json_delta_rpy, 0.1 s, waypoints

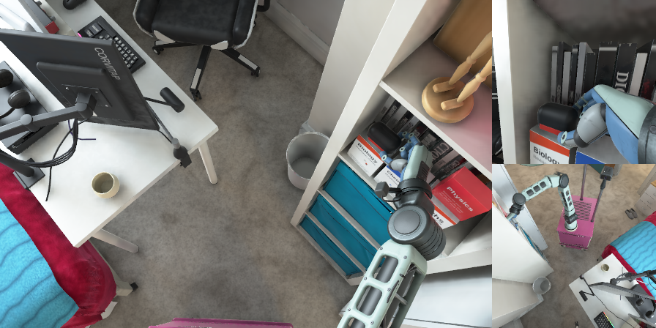R 793 -378 1257, 66 31 -68, 68 -63 37, 26, tips 13 12 105, 13 65 105, 5 36 62, -8 34 55, -18 32 50. Camera 465 -88 2072, 32 3 -95, 4 -100 -2

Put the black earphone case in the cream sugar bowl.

{"arm": {"position": {"x": -0.2, "y": -0.1, "z": -0.1}, "grip": 0.12, "thumb": {"thumb_x": 1.3, "thumb_y": 24.7, "thumb_z": -5.7}, "index": {"index_x": 2.4, "index_y": -24.0, "index_z": -6.2}, "middle": {"middle_x": 0.0, "middle_y": 0.0, "middle_z": -3.8}, "ring": {"ring_x": 0.0, "ring_y": 0.0, "ring_z": -2.1}, "little": {"little_x": 1.0, "little_y": 0.4, "little_z": -2.9}}}
